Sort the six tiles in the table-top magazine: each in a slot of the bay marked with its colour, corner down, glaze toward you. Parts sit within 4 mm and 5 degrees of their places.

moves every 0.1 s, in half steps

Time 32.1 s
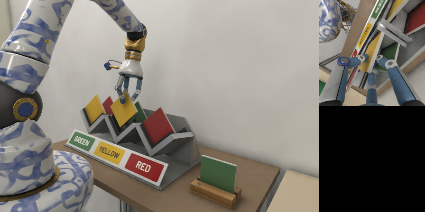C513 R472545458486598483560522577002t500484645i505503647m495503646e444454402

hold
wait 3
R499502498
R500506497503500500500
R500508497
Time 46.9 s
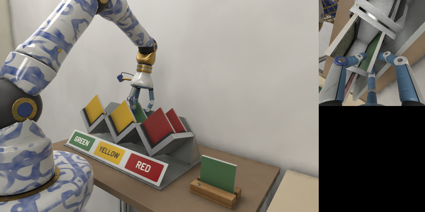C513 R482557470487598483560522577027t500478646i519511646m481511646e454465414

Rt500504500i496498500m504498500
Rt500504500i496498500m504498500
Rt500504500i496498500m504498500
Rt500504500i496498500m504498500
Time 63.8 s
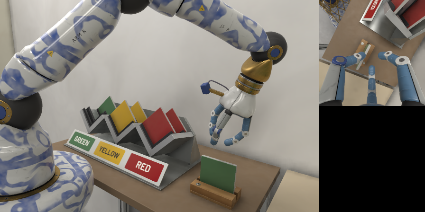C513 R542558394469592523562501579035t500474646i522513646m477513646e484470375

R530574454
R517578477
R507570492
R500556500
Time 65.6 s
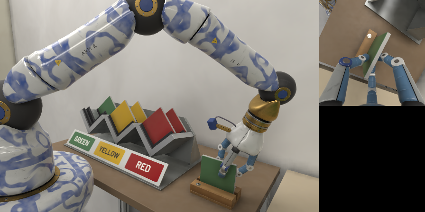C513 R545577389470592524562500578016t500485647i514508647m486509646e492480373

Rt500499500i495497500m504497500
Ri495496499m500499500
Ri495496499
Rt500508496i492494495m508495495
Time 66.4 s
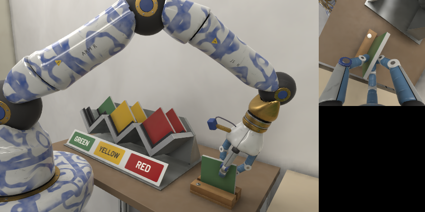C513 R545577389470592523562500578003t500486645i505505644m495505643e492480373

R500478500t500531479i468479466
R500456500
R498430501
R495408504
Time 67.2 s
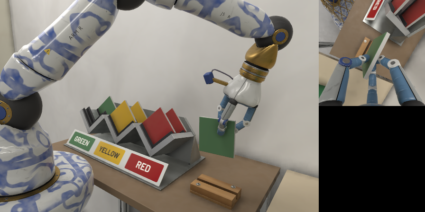C513 R542546393473594521562501579003t500486645i505505644m495505643e480467375

R458404540490500493500
R452410549490500493500
R443422554487498493500
R440430559487498493500
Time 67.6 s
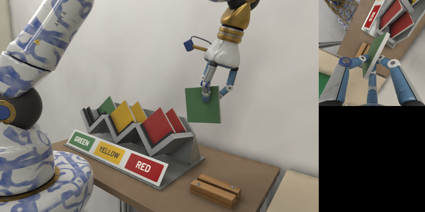C513 R532528402479597512561504579003t500486645i505505644m495505643e466457379

R432440565487498490500
R428448568487498490500
R425456573485498491500
R422466575484498489500
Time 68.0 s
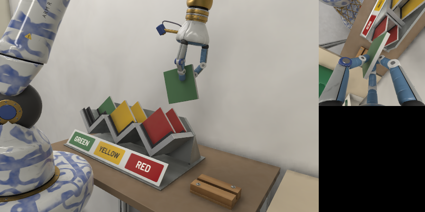C513 R517516417487599502561507579003t500486645i505505644m495505643e451451382

R422476575484498489500
R419480575484498489500
R420488577485498491500
R419494578485498491500
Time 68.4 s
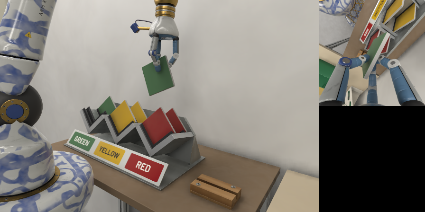C513 R500513432496599490560511579003t500486645i505505644m495505643e443448384

R419500578486498488500
R417506576486498488500
R416512575485498491500
R419516575485498491500
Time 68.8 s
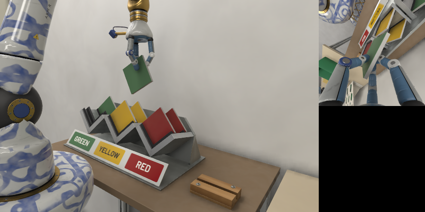C513 R485513447504598480560514579003t500486645i505505644m495505643e440450391

R422522573487500490500
R421526571488500491500
R421530571488498491500
R421536571488498491500
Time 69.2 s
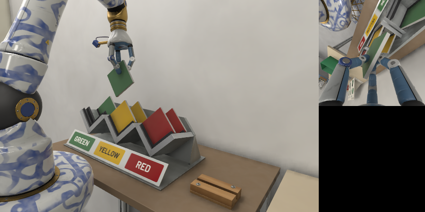C513 R468518462511595470561517577003t500486645i505505644m495505643e439454404

R423542567490498493500
R423548564491498495500
R428556558494500495500
R432562550496500495500
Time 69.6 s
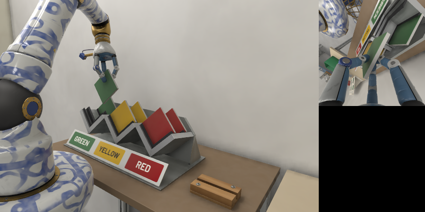C513 R450530478518591462561520576003t500486645i505505644m495505643e436464420

R442566540
R455566527
R473554511
R487538503
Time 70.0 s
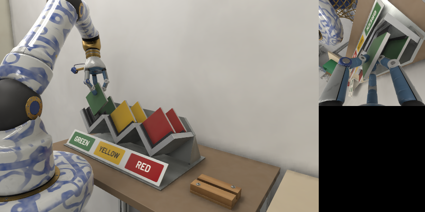C513 R440542484519590462561520576003t500486645i505505644m495505643e432470428

R496518498
R499504498
hold
hold
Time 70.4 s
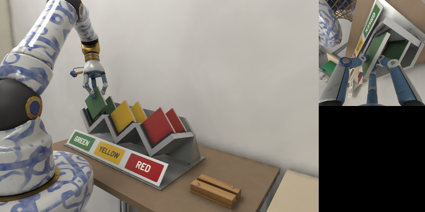C513 R439546484519591462561519577003t500486645i505505644m495505643e432470428

hold
R499502498
R499508498
R498510497500500503500
R498508497
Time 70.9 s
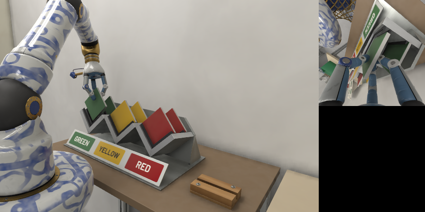C513 R439548483518591462561520577003t500486645i505505644m495505643e432470428

R499508498
R499510498
R499510498
R500510500
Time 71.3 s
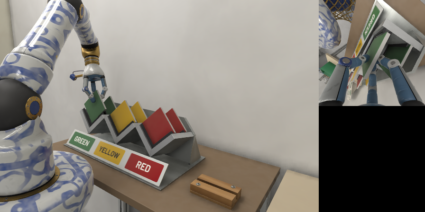C513 R438550483518591462561520577003t500486645i505505644m495505643e433471429

R500510500
R499510498
R498510497
R498510497
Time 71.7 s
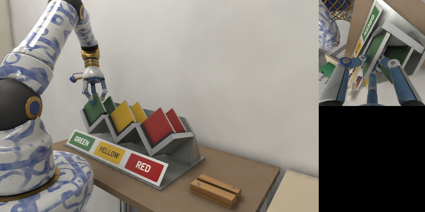C513 R438552483518591462561520577003t500486645i505505644m495505643e433471429

R499510498
R499508498
R499504498
hold
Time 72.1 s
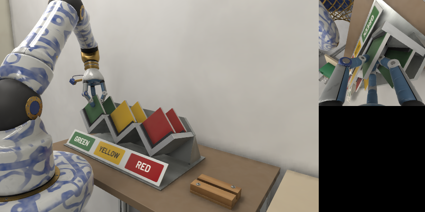C513 R438554482518591462561520577003t500486645i505505644m495505643e433471429

R500500500
hold
R500502500t500524485i474483476m524484478
Rt500509496i490493494m509494494
Rt500499500i501500500m500500501
Rt500499500i501500500m499500500
R500502500t500499499i501500499m499500499
Rt500499499i501500499m499501499
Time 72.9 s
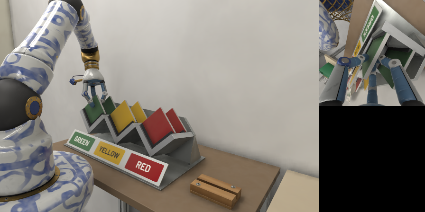C513 R438554483518591462561520577008t500483646i507507645m493507644e433471429

R501496502t500495500i506503500m494503500
R502480503t500488501i513506501m488505502
R505460506t500490501i514506502m488505503
R509438508t500496500m491504502
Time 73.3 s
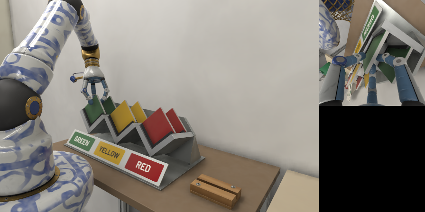C513 R439550483517591462561520577029t500473646i517511646m483511645e433471429

R510424510t500501500m495502501
R503418500m497501501
R491416489t500497501i504502500m495502501
R483424478t500491500i509504500m491505500
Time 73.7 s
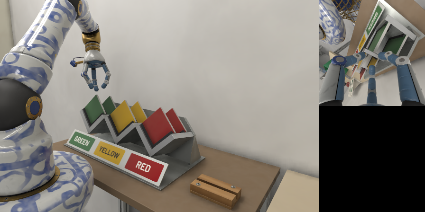C513 R439533484517591462561520577037t500473646i523514647m478513646e432468426

R480434475t500486500i513507500m487507500
R481450479t500487500i512507500m488507500
R486466485
R494482492
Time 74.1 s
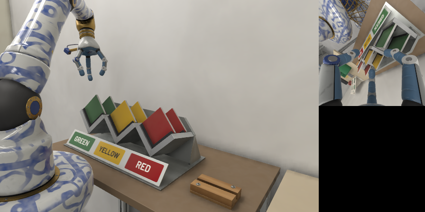C513 R435522479518591462561520577067t500458647i536521647m465521647e430464422

hold
hold
hold
hold
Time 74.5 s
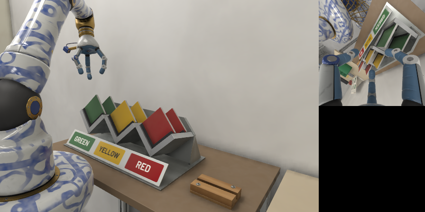C513 R435521479518591462561520576069t500457647i537522647m463521647e430464422

hold
hold
hold
hold
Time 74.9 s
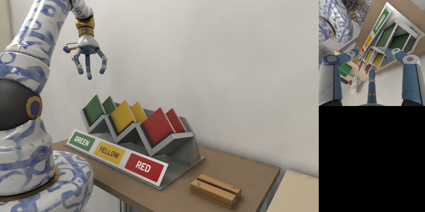C513 R435522479518591462561520576070t500457647i537522647m463521647e430464422

done
